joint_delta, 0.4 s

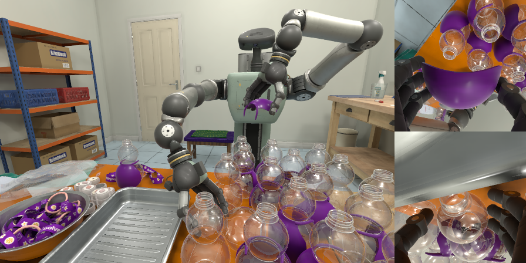R joints 91 10 -104 20 -54 36 -44, 825 -145 737, 34 49 -80, -90 41 -13, 71, tips 0 -46 145, 23 44 146, 0 43 146, -23 45 147. L joints 127 24 -95 99 -70 27 34, 532 -11 972, 19 -34 -92, 79 61 -6, 91, tips 0 55 145, 23 -53 147, 0 -54 147, -23 -43 147. Torso joints 495. Camera 1229 -74 1061, -95 -21 -25, -21 98 -2

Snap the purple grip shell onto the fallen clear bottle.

R496487475483518520515486t500508500i500493500m500492500r500492500 L500500500499500500499485t500476499i500513500m500513500r500512499
